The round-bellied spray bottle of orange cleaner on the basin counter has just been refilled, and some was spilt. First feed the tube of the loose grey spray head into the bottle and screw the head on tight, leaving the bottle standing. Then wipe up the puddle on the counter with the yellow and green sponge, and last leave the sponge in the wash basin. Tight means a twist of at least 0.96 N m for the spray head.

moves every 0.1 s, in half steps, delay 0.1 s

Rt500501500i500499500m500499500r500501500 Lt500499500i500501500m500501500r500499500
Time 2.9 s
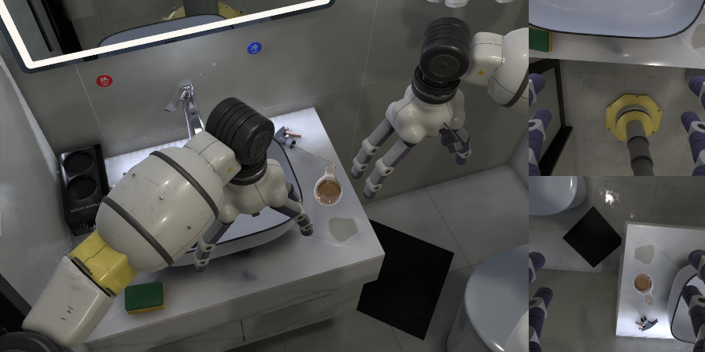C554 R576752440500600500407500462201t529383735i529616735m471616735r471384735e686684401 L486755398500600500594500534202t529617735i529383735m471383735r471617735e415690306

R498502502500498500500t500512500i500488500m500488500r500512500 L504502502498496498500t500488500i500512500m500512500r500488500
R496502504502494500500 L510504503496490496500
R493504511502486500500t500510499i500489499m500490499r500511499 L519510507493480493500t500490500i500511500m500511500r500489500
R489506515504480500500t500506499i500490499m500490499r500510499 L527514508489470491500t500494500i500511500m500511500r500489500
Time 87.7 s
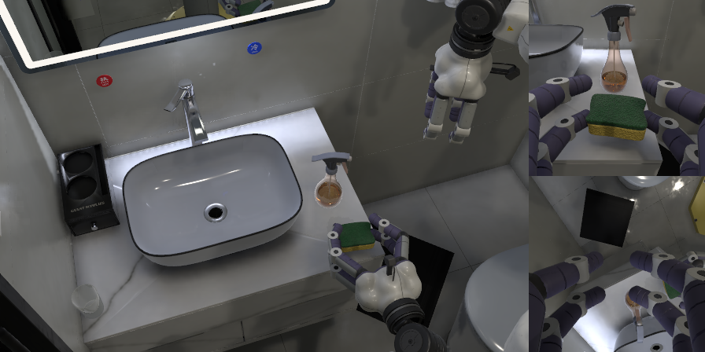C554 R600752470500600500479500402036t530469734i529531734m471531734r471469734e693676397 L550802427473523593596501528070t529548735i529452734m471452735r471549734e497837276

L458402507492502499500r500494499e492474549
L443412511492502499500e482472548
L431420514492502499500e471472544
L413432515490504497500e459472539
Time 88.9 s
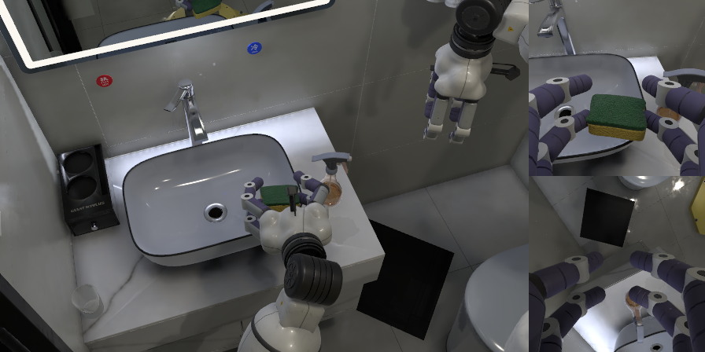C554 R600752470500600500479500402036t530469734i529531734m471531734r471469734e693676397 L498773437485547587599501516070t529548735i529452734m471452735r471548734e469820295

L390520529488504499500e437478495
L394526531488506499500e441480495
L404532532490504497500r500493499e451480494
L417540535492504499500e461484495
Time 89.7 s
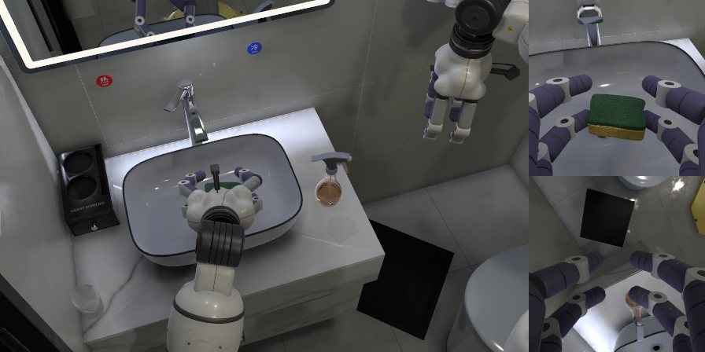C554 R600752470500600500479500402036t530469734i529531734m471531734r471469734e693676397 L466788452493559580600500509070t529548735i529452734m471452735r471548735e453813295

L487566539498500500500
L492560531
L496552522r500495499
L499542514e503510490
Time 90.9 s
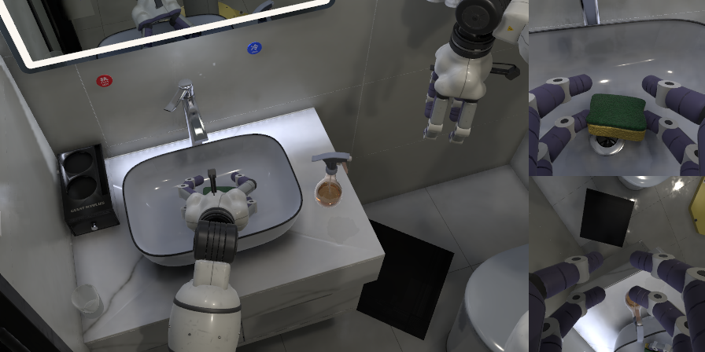C554 R600752470500600500479500402036t530469734i529531734m471531734r471469734e693676397 L463806461493560580600500509070t529548735i529452734m471452735r471548734e455815293

L500510504
L498512506
L498510506
L500506504r500495500
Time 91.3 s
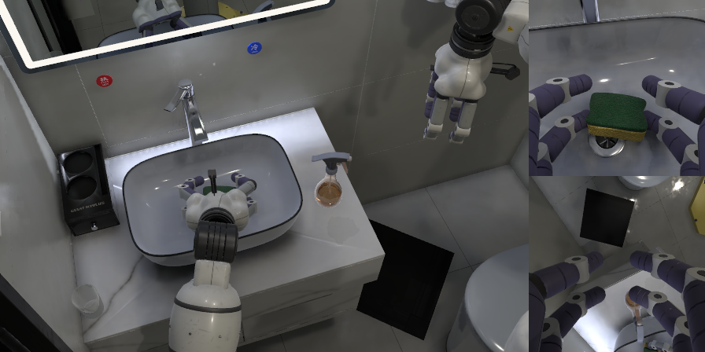C554 R600752470500600500479500402036t530469734i529531734m471531734r471469734e693676397 L462808462493560580600500509070t529548735i529452734m471452735r471548734e455816293

hold
L500502500
hold
Lt500506500i500494500m500499499r500500499
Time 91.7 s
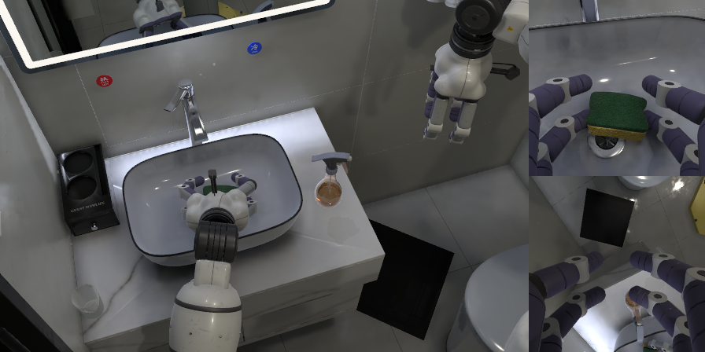C554 R600752470500600500479500402036t530469734i529531734m471531734r471469734e693676397 L463808462493560580600500509070t529548735i529452734m471452734r471549735e456816293

Lt500518500i500482500m500485500r500514499
Lt500518500i500482500m500481500r500518499
Lt500511500i500488500m500483500r500517499
Lm500492500r500508500
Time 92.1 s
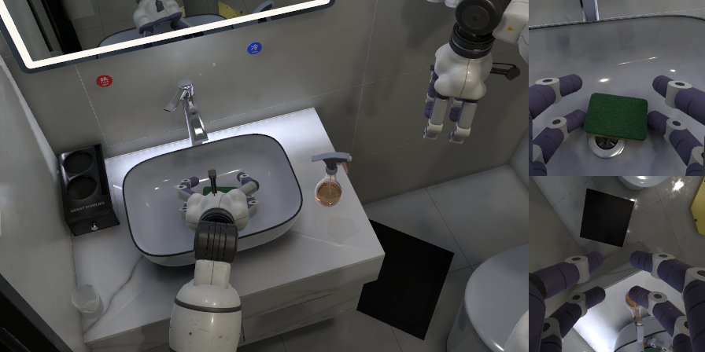C554 R600752470500600500479500402036t530469734i529531734m471531734r471469734e693676397 L463808462493560580600500509106t529566735i529434734m471434735r471566734e456816293

Lm500499500r500501500
L500498500
L500494498m500502500
L500486496
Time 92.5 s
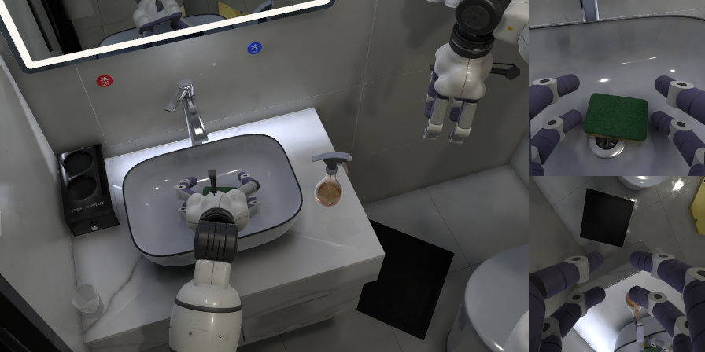C554 R600752470500600500479500402036t530469734i529531734m471531734r471469734e693676397 L463808462493560580600500509107t529566735i529434734m471432735r471568734e456816293

L501474492
L503462488
L502448476
L503440466e482486503
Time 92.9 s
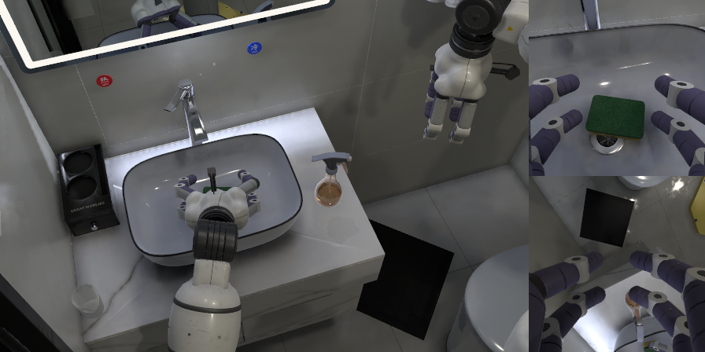C554 R600752470500600500479500402036t530469734i529531734m471531734r471469734e693676397 L463802460493560580600500509107t529566735i529434734m471433735r471568734e455815294

L504434456
L506432447
L507428435
L507428431
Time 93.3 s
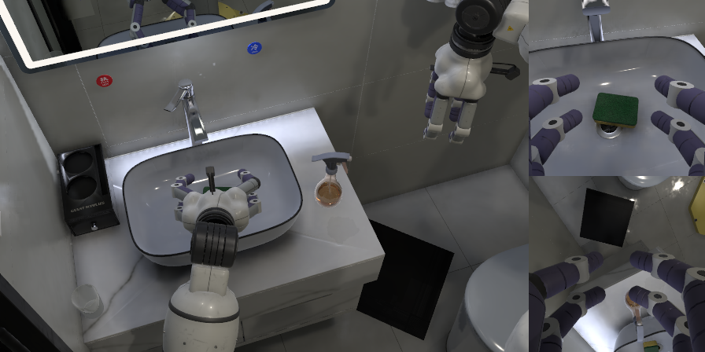C554 R600752470500600500479500402036t530469734i529531734m471531734r471469734e693676397 L464786448493559580600500509107t529566735i529434734m471433735r471567734e451813293

L506428429e478486502
L507430431e476482504
L505440439
L504450450
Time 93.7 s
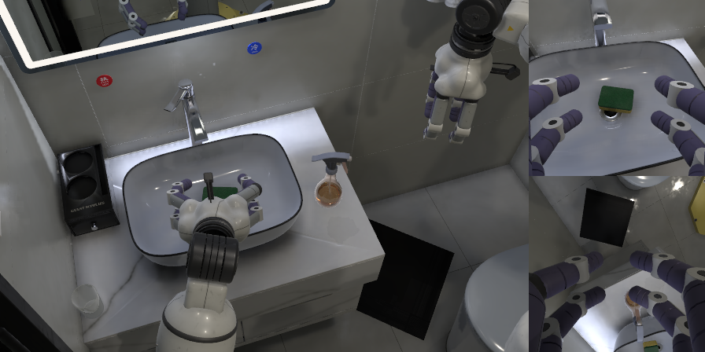C554 R600752470500600500479500402036t530469734i529531734m471531734r471469734e693676397 L465774435493559580600500509107t529566735i529434734m471433735r471567734e448812292

L503464464
L502476476
hold
L500496498
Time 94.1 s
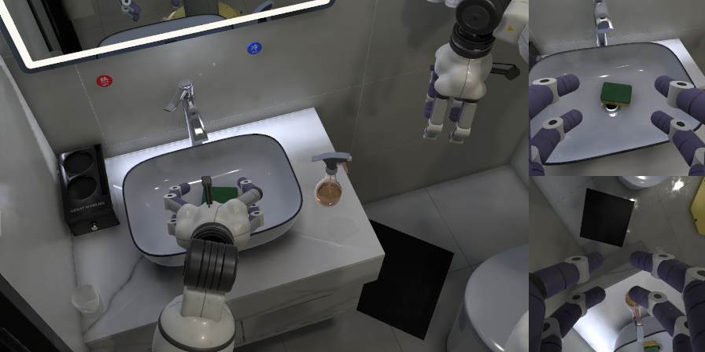C554 R600752470500600500479500402036t530469734i529531734m471531734r471469734e693676397 L466767428493560580600500509107t529566735i529434734m471433735r471567734e447810293

hold
L500500500
hold
hold
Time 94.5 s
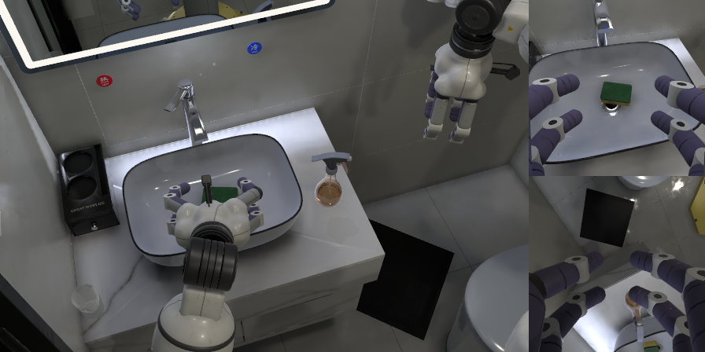C554 R600752470500600500479500402036t530469734i529531734m471531734r471469734e693676397 L466767428493560580600500509107t529566735i529434734m471433735r471567734e447810294

hold
hold
hold
hold
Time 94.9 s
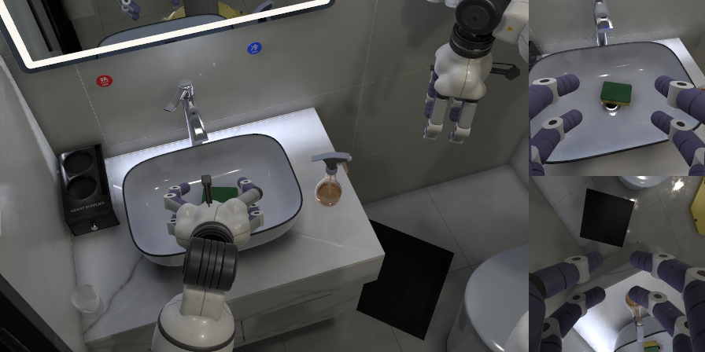C554 R600752470500600500479500402036t530469734i529531734m471531734r471469734e693676397 L466767428493560580600500509107t529566735i529434734m471433735r471567734e447810294

hold
hold
hold
hold
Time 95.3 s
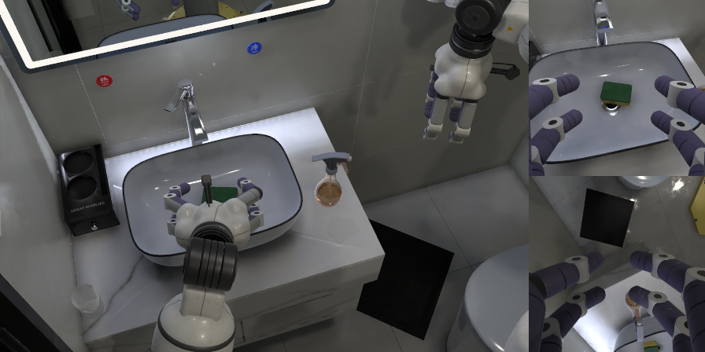C554 R600752470500600500479500402036t530469734i529531734m471531734r471469734e693676397 L466767428493560580600500509107t529566735i529434734m471433735r471567734e447810294

hold
hold
hold
hold
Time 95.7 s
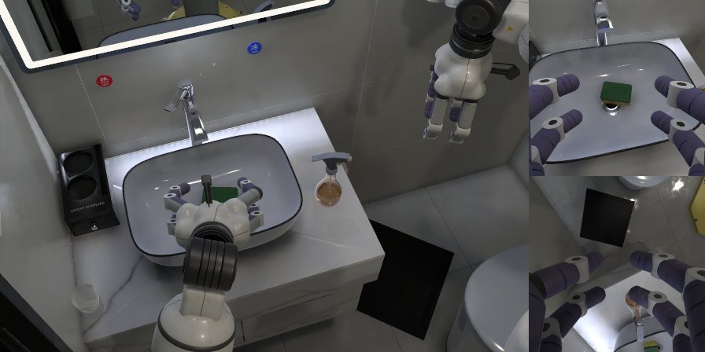C554 R600752470500600500479500402036t530469734i529531734m471531734r471469734e693676397 L466767428493560580600500509107t529566735i529434734m471433735r471567734e447810294

done
